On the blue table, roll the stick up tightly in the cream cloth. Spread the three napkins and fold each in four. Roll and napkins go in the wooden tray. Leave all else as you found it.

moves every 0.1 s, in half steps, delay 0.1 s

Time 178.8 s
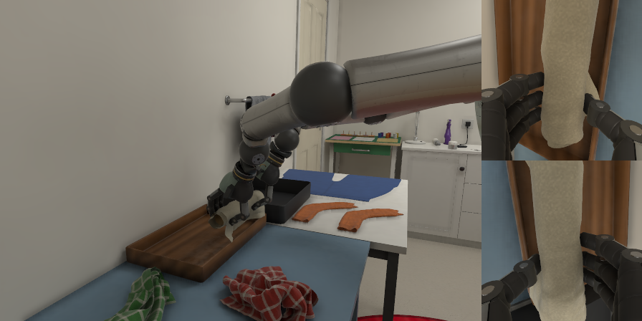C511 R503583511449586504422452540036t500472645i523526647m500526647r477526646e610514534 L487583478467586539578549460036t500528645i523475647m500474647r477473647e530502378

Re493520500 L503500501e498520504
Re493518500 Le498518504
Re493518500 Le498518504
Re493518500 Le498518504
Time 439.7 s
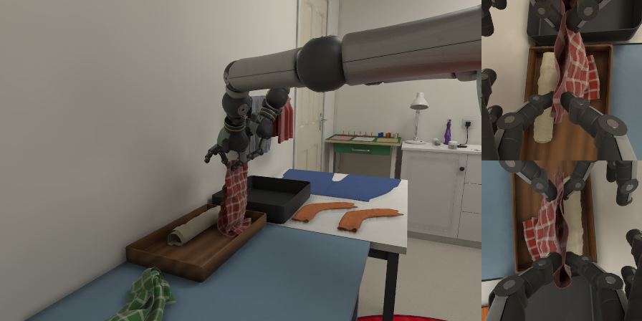C511 R501550526452584473416466542000t500491646i523577645m500509648r477578645e610480539 L491553506493584554584534458000t500507646i523422645m500490648r477422645e537487403

R492510502 L492510502500500502500
R487518505500500502500 L489518504501500504500
R483524508503500503500 L485526505503500503500
R483528506503500503500 L483528506503500503500
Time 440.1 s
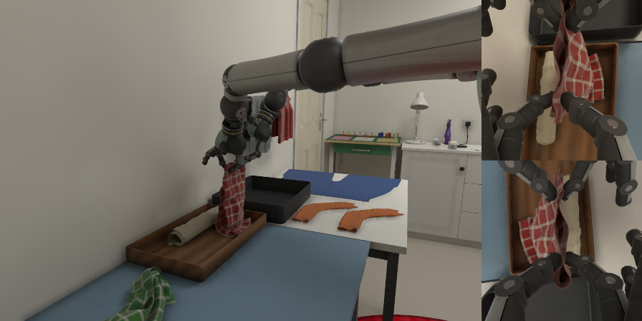C511 R498554528451583473416464541000t500491646i523577645m500509648r477578645e607482536 L488556507491583555584536459000t500507646i523422645m500490648r477422645e539488408

R483528506503500505500 L485528505501500506500
R485528505503500505500 L487528505503500505500
R487530507503500505500 L488530502503500505500e528510543
R489532504503500505500 L490532502503500505500e529510541
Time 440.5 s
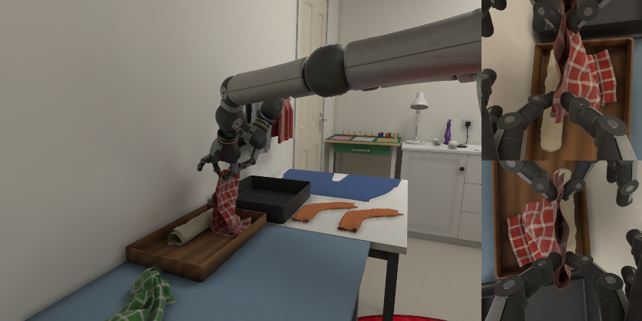C511 R494560530448582475418460540000t500491646i523577645m500509648r477578645e604486532 L483563510489582556582540459000t500507646i523422645m500490648r477422645e544490415

R491532504503502505500 L492532502503498505500e525514531
R494534501504500507500 L496532499504498507500e515520515
R498534498 L501534496e508518507
R500528498501500504500 L503528493501500506500e507516505
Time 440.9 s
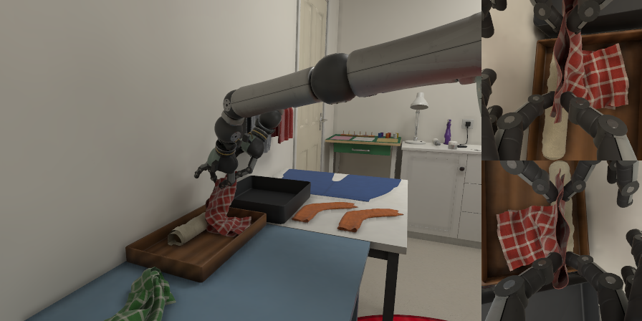C511 R492567531445580477419456539000t500491646i523577645m500509648r477578645e604491531 L481570511485580558581544460000t500507646i523422645m500490648r477422645e546493418

R501520496501500504500 L505520495e509512504
R504510499 L507512492e505506505
R503504497 Le505502505
L507498494502500500500
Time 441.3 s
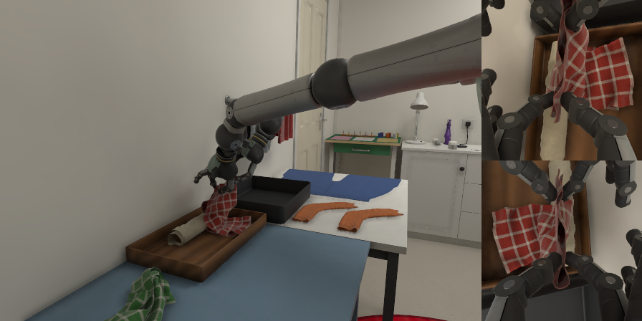C511 R491570531443579477420454539000t500491646i523577645m500509648r477578645e604493531 L481573511484580558580545460000t500507646i523422645m500490648r477422645e547495418

hold
L507500492
hold
R503496497 L507496492
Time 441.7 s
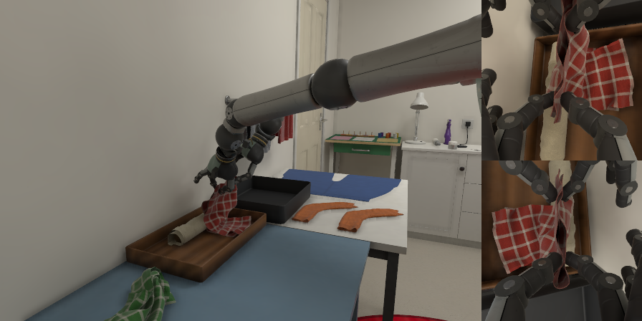C511 R491570531443579477420455539000t500491646i523577645m500509648r477578645e604493531 L481573511484579559580545460000t500507646i523422645m500490648r477422645e546495417

R505486497 L507486492
R507476494500500498500 L508474490500500498500
R510464492499500496500 L514462489497500495500
R514454489499500494500 L516452486497500495500
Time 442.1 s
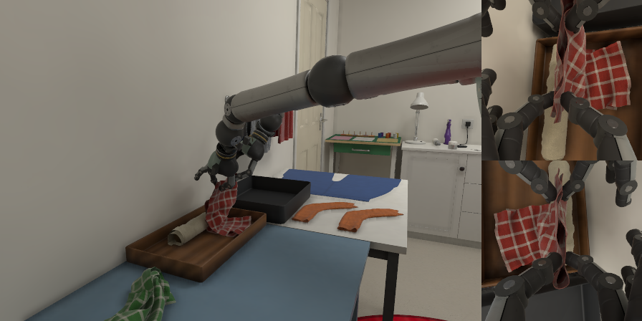C511 R492565531445580476419456540000t500491646i523577645m500509648r477578645e605490532 L482568510485580558581543460000t500507646i523422645m500490648r477422645e543492414

R516452490497500495500 L520450488499500494500
R518454488497500495500 L519452484499500494500
R519456486497500495500 L521454485497500495500
R522456487497500495500e504468507 L523454485497500495500
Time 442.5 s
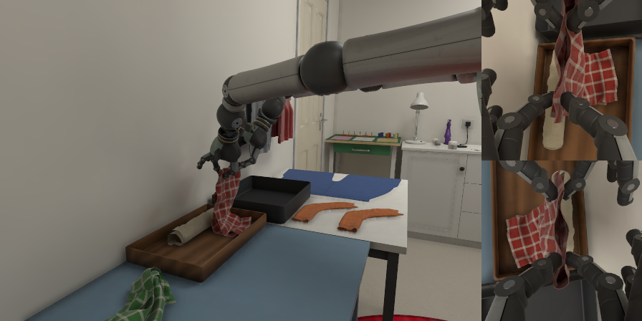C511 R496555529448581475418460541000t500491646i523577645m500509648r477578645e607485536 L485557508488582556582540460000t500507646i523422645m500490648r477422645e538487407

R524456487499500494500 L526456486
R528458486499500496500 L527458484499500496500
R529460484497500497500 L529460482497500495500
R531462483497500495500 L531462481497500495500
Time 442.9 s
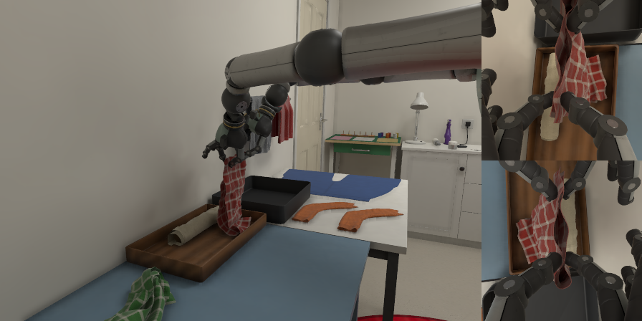C511 R501546526450583474417463542000t500491646i523577645m500509648r477578645e612479540 L491547505491583555584536459000t500507646i523422645m500490648r477422645e535483400

R533466481 L535466482
R535472480499500496500 L535472480499502496500
R535476480497500495500 L535476480499502494500
R533484481497498495500 L531484481497500495500
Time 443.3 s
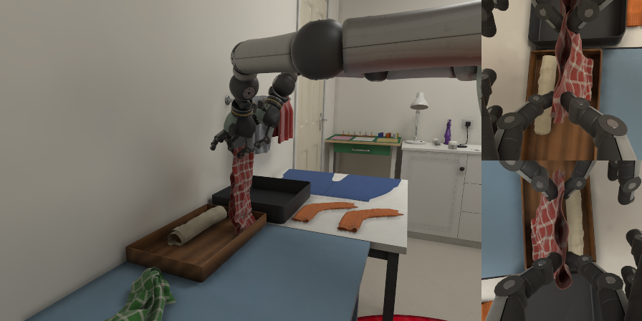C511 R508539522453584472416467542000t500491646i523577645m500509648r477578645e616476544 L498541501494584554585533458000t500507646i523422645m500490648r477422645e532482394

R529494484 L527492484
R524500487500500498500 L524498487500500498500
R516502490 L518504490
R511502494 L510504492
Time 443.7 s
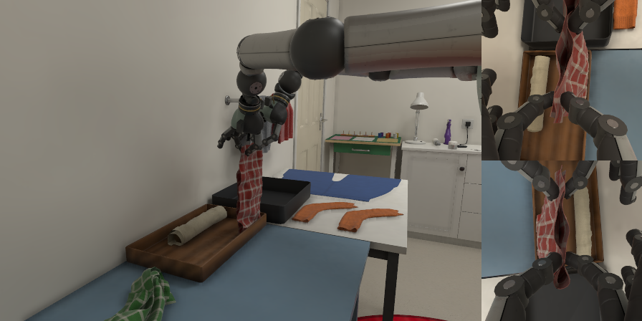C511 R513538520455584472415468542000t500491646i523577645m500509648r477578645e620477546 L503540499495585553585531458000t500507646i523422645m500490648r477422645e531482390

R505502495
L503502497
hold
hold
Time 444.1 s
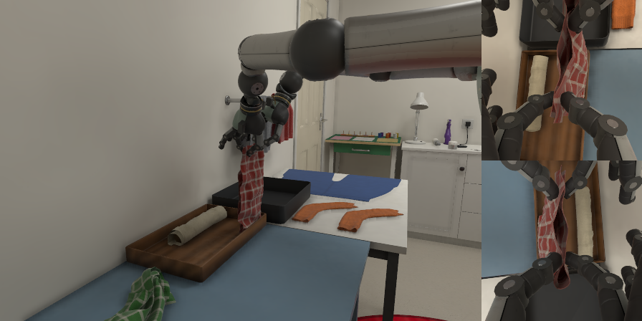C511 R513538519455584471415469542000t500491646i523577645m500509648r477578645e620477546 L503540499495585553585531458000t500507646i523422645m500490648r477422645e531483390

hold
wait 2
R500510498 L500510498
R498520498 L496518501e503500514
R494532501 L492530502e503502516
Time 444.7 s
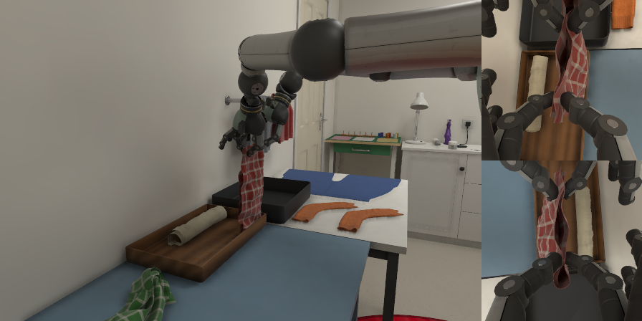C511 R513540519455585471415469542000t500491646i523577645m500509648r477578645e620478546 L503541499495585553585531458000t500507646i523422645m500490648r477422645e531483391

R491536504500500502500 L487534505500500502500
R485536507503500503500 L483536506503500503500
R480532510503500505500 L479532508503500505500
R476532511504500507500e483510487 L475530509504500507500
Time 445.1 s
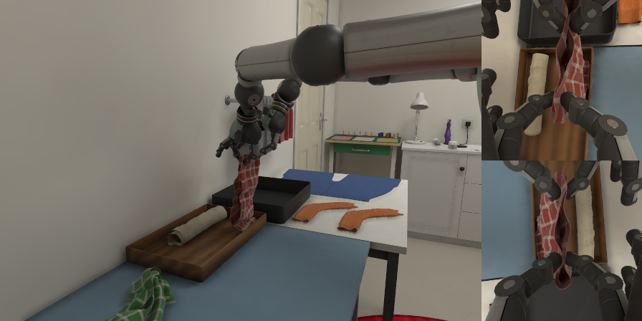C511 R510547521453584472415467542000t500491646i523577645m500509648r477578645e618481544 L499549501494584554585533458000t500507646i523422645m500490648r477422645e532486393

R473530510504500509500e483508487 L476528511504500509500
R472524512504500509500 L473528510504500509500
R474524512504502509500 L471526510504500509500
R474526512506502509500 L472526512506498509500
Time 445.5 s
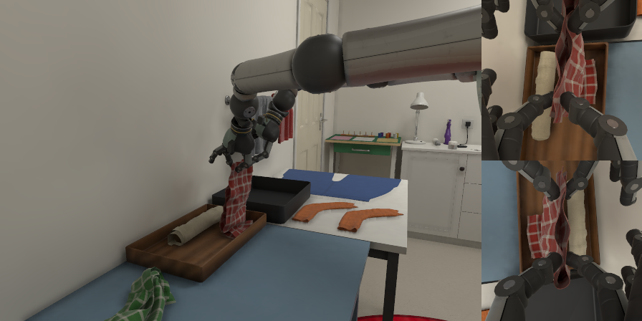C511 R503553524448582474418461541000t500491646i523577645m500509648r477578645e615484542 L493555504489582556582539459000t500507646i523422645m500490648r477422645e534489396

R472526512506500511500 L474526512506498511500
R472524512505500513500 L473526510507500513500
R473526510507500513500 L472524512507500513500
R474526512507500513500 L474526512507500513500
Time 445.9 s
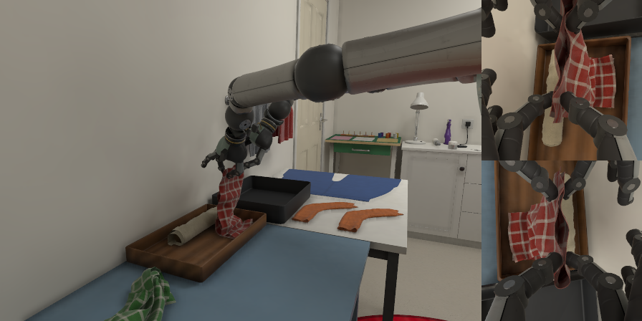C511 R497559527442578478421452539000t500491646i523577645m500509648r477578645e613488540 L486560507482578560579548461000t500507646i523422645m500490648r477422645e536493399

R474526512507500513500 L473526510505500513500
R474528512507502513500 L475528509505500513500
R475528509507502513500 L478530511507500513500
R479530508504500511500 L479530508507498513500
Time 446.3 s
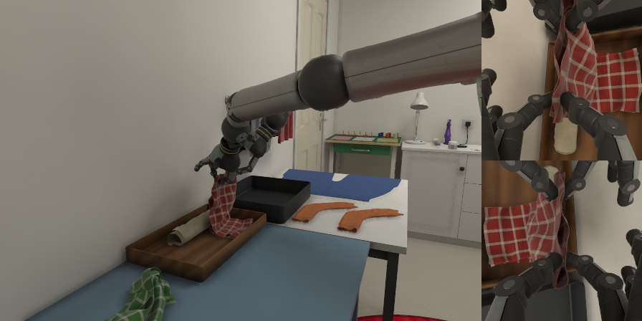C511 R490565531435573482426443537000t500492646i523577645m500509648r477578645e611494537 L480566510475574563574556463000t500507646i523422645m500490648r477422645e538497402

R483524506504500511500 L485524505506498511500
R491518504504500509500 L490518502504500507500
R495510503 L496510501503500503500
L500504498
